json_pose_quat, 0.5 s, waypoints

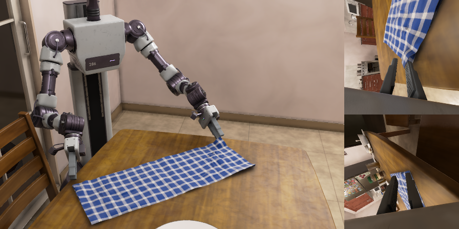R 702 -371 30, 79 -34 -52, -48 20 -86, 20. L 759 258 30, 86 -3 -52, -52 2 -86, 21. Camera 1791 -636 813, -76 48 -44, 53 85 0
{"right": {"position": [0.702, -0.371, 0.030], "rotation": [0.269, -0.482, 0.726, -0.411], "gripper": 0.020}, "left": {"position": [0.759, 0.258, 0.030], "rotation": [0.342, -0.604, 0.628, -0.353], "gripper": 0.021}}

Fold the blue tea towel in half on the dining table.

{"right": {"position": [0.657, -0.351, 0.082], "gripper": 0.048}, "left": {"position": [0.705, 0.261, 0.082], "rotation": [0.340, -0.605, 0.627, -0.355], "gripper": 0.049}}
